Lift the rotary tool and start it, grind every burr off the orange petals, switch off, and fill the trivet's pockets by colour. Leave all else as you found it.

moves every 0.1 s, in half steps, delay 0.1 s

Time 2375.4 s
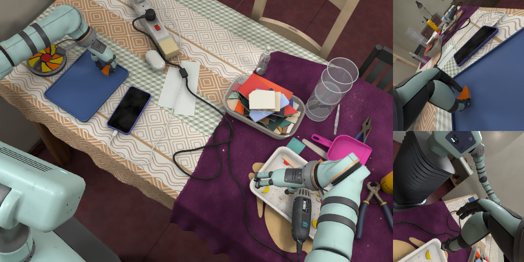C564 R568747329491599509403489522061t512503605i518576605m503576605e563694260 L455786437500600500405500530012t512478605i513443606m505463562e385738393

Lt500495500i500504500
Li500506500
Li500507499
Lt500495500i501508500
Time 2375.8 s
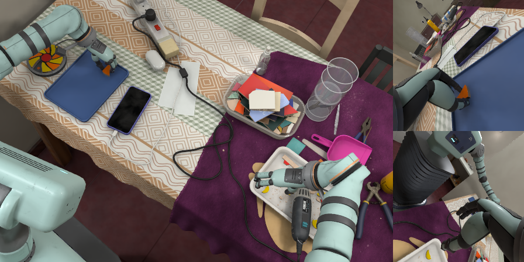C564 R568747329491599509403489522061t512503605i518576605m503576605e563694260 L455786436500600500405500530007t512474605i512446606m505463562e385738393

Lt501497499i501506499
Lt501494498i501507498m500500498
Lm500500497
hold
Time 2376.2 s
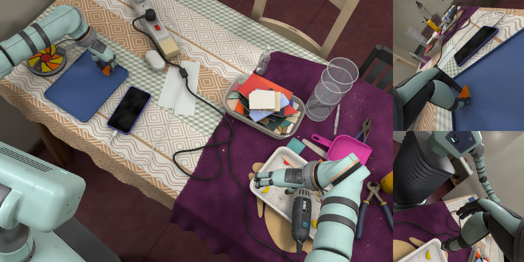C564 R568747329491599509403489522061t512503605i518576605m503576605e563694260 L455786437500600500405500530006t513474605i513447606m505463561e385738393

Lm500500497
hold
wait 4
L497488497
L497478497
